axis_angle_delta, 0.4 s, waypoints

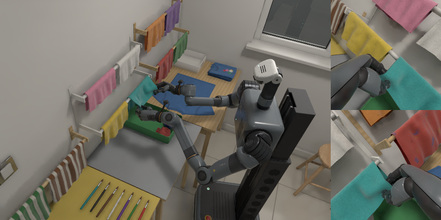R 613 -293 244, 85 44 -29, 43 -90 -8, 0, tips 17 45 120, 25 58 124, 6 58 124, -13 54 121. L 669 -122 252, 47 -84 -28, -86 -51 7, 0, tips 18 -44 120, 24 -58 124, 6 -56 124, -13 -52 121. Base. Camera 465 1039 1346, 4 -73 -68, -99 -12 7

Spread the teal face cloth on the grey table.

right position: -0.4 0.2 1.3; rotation: -0.06 1.00 0.00 1.1; thumb: 0.3 2.3 -1.2; index: -0.1 -1.7 -0.7; middle: 0.0 -0.9 -0.4; ring: 0.0 0.0 0.0
left position: -0.5 0.1 1.3; rotation: -0.07 1.00 -0.01 1.1; thumb: 0.3 -2.2 -1.1; index: -0.2 1.8 -0.8; middle: 0.0 0.7 -0.3; ring: 0.0 -0.1 0.0
base: 0.0 0.0 0.0
